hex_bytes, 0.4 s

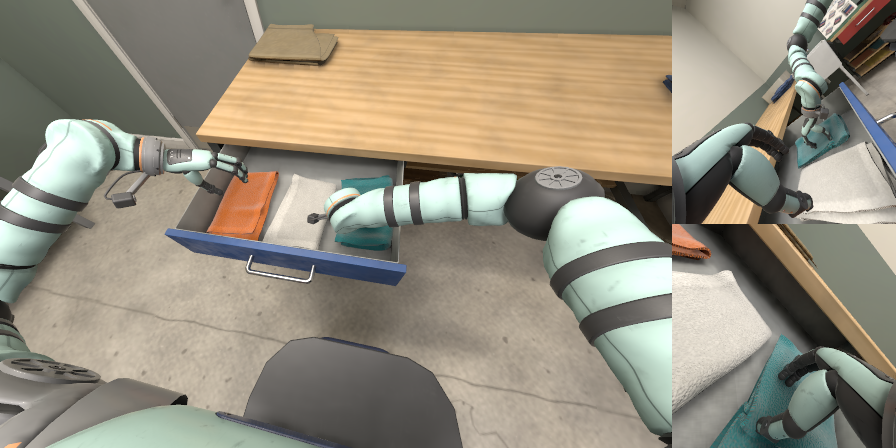R 10 537 334, 1 100 4, 19 -4 98, 50, tips 12 7 104, 18 69 106, 4 70 105. L -240 359 301, 33 94 9, -91 34 -25, 53, tips 13 -6 105, 18 -72 105, 4 -72 105. Base. Head 12 46. Camera 1230, -5 87 48, 100 5 0

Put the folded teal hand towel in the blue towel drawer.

7FC8018167F580080E6137FA8248087FF80D800800800800800800800800800800565800800800800800800800800800800800800800800
